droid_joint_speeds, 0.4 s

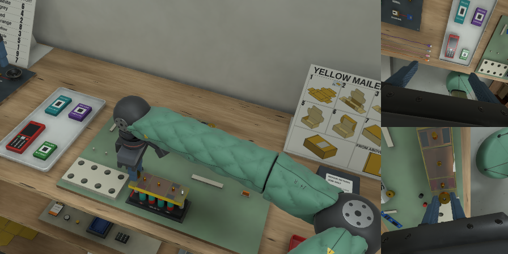R joints 103 30 -94 110 -79 88 -14, 681 6 917, 0 0 -100, -100 -7 0, 24. L joints 104 62 -75 94 99 -116 35, 748 477 1112, 0 0 -100, 0 -100 0, 110. Torso joints 480. Camera 122 -286 1689, 70 19 -69, 33 -94 7

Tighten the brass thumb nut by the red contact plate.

[0.12, -0.01, -0.14, 0.00, 0.08, -0.11, 1.99, 0.87, 0.00, 0.00, 0.00, 0.00, 0.00, 0.00, 0.00, 0.00, -0.001]
